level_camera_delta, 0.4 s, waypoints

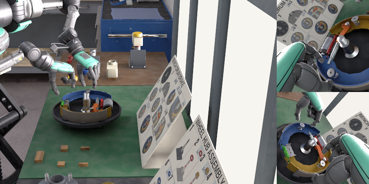R -262 617 1476, 13 99 10, 74 -17 65, 34, tips 15 13 125, 15 81 126, 6 43 74, -10 40 66, -22 39 60. L -193 673 1653, 10 99 -7, -79 12 60, 28, tips 15 -17 124, 15 -77 125, 6 -44 74, -10 -40 66, -21 -39 60. Base. Camera 800, 1 39 92, 100 -2 0

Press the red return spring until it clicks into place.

R492501495500500501499t500500500i500500500m500500500r500500500l501500499 L500501500500500500501t501500500m500500500r500500500l500500500 B500500500
